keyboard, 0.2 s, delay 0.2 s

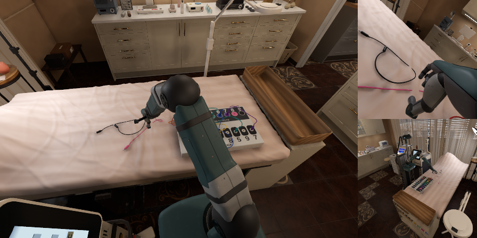R -197 729 604, -10 99 -4, -39 0 92, 35, tips 15 12 111, 16 81 112, 7 43 74. Base. Head -12 49. Camera 798, 0 75 66, 100 0 0

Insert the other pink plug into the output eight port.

> a26 f1 s38 k1 q3 j1
